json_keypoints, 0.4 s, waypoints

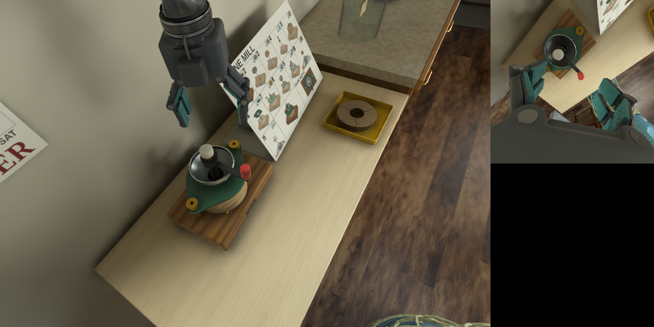R 798 -37 353, 1 -1 -100, -83 -56 0, 90. Camera 525 183 675, 41 -41 -82, -80 -58 -12
{"arm": {"points": [797.3, -36.7, 473.0, 843.9, -6.4, 353.2, 752.6, -68.2, 352.8]}}

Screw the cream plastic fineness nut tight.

{"arm": {"points": [798.9, -36.8, 471.2, 845.0, -6.8, 351.2, 753.5, -68.3, 351.3]}}
